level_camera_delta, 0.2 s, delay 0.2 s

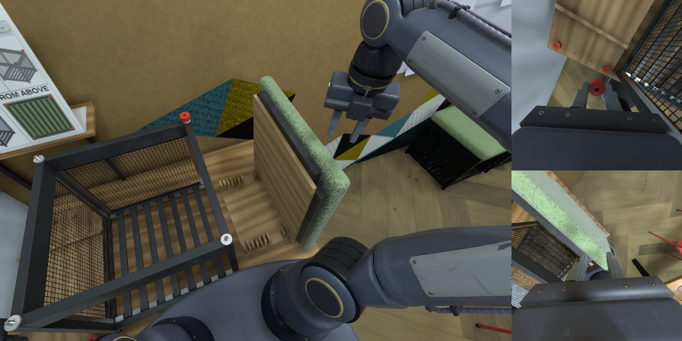R 182 355 347, -1 100 3, 95 1 -30, 36. L -530 641 -25, 0 100 1, 73 0 69, 29. Base. Camera 881, 0 82 58, 100 0 0

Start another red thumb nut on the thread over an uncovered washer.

R500500500500500500500 L512402507499466499494 B500500500
